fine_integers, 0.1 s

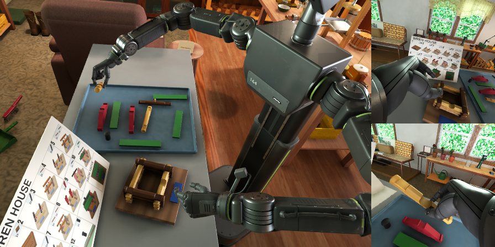R 579 -463 187, 32 43 -84, 88 -46 11, 7, tips 13 26 105, 13 54 105, 5 38 53, -8 35 48, -18 34 44. L 561 148 271, -11 -80 -59, -98 18 -6, 18, tips 13 -18 104, 13 -61 105, 5 -37 62, -8 -34 56, -18 -33 50. Base. Camera 793 385 861, -44 -53 -72, -83 55 11
57936,-46274,18739,-24025,-15145,-7747,722,1276,2605,10452,1311,5388,10540,542,3786,5310,-839,3490,4806,-1788,3361,4370,56098,14805,27096,14681,-18177,8031,1807,1264,-1802,10444,1282,-6075,10525,544,-3662,6213,-817,-3405,5581,-1783,-3266,5000,0,0,0

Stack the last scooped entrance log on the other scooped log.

58452,-39743,21217,-22255,-14380,-10368,0,1302,3654,10119,1459,4309,10231,542,3788,5303,-845,3503,4775,-1754,3365,4374,55958,12630,27641,13708,-18257,8228,1779,1285,-1852,10434,1210,-6083,10536,529,-3658,6170,-820,-3408,5592,-1807,-3266,5037,-6,20,-4
